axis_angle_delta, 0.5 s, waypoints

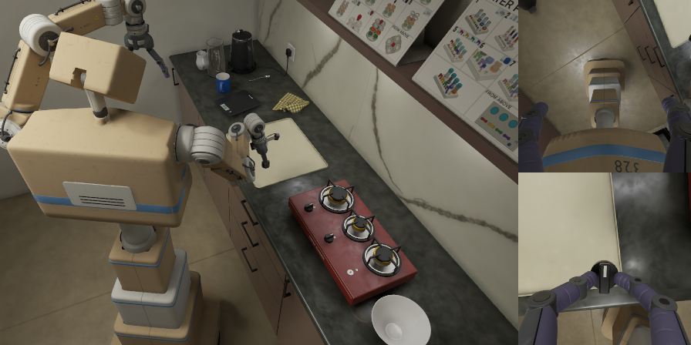R 431 -439 137, 12 -21 -97, -94 -33 -5, 18, tips 0 -16 146, 0 18 148. L 347 -14 598, 0 0 -100, 0 -100 0, 126, tips 0 75 146, 0 -74 147. Base. Camera -803 -476 1333, 70 3 -72, 8 -100 3

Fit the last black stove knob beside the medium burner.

right position: -12.9 -14.8 1.3; rotation: -0.86 -0.49 0.13 8.5; gripper: 0.3; thumb: 0.0 3.8 -2.6; index: 0.0 -5.4 -4.4
left position: 0.0 0.0 0.0
base: 0.0 0.0 0.0
